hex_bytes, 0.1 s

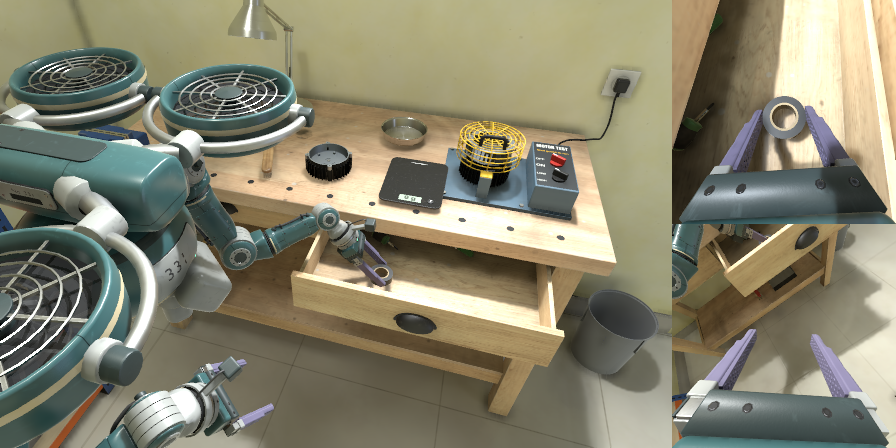R -147 717 391, 36 72 59, 59 32 -74, 80. L 118 861 795, 63 77 -9, -14 -1 -99, 61. Camera 905, 0 66 75, 100 0 0

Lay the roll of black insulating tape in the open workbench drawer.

8008008008008008000007D37F283C8008008005D3
